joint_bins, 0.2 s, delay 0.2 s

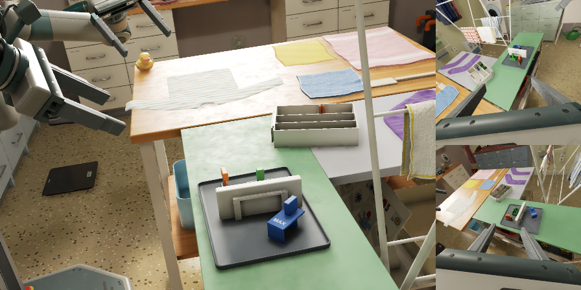R joints 104 126 -70 135 -62 71 14, 314 -497 319, 67 31 -67, 11 -94 -33, 71. L joints 66 27 -43 141 -110 88 27, 472 -22 289, 35 -70 -62, -92 -37 -10, 128. Torso joints 685. Camera 281 -1240 627, 24 84 -48, 94 -33 -11

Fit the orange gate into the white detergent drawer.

114 105 123 138 94 122 164 105 128 128 128 128 128 128 128 255 128
